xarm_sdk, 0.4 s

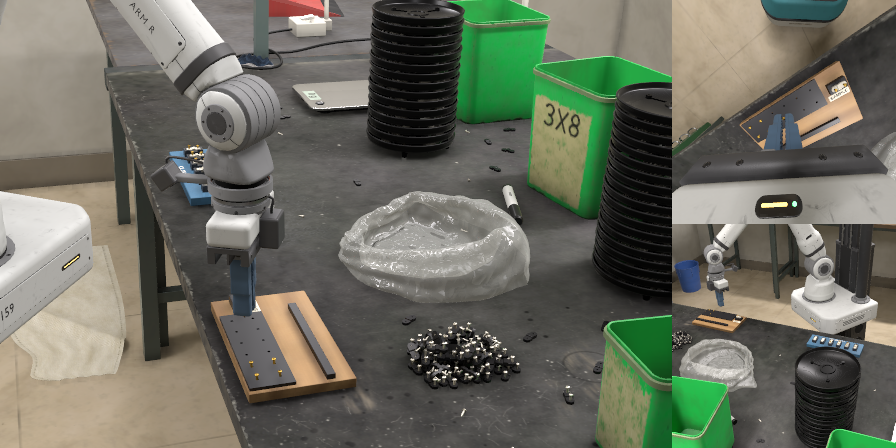R 531 -91 833, 2 0 -100, -13 99 0, 4. Camera 919 -1003 1385, -27 87 -42, 95 31 3
arm.set_servo_cartesian([531.5, -91.2, 833.0, -179.9, 1.3, -172.8])
arm.set_gripper_position(31)

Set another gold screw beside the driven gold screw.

arm.set_servo_cartesian([473.0, 5.5, 861.6, -180.2, 1.1, -130.2])
arm.set_gripper_position(35)
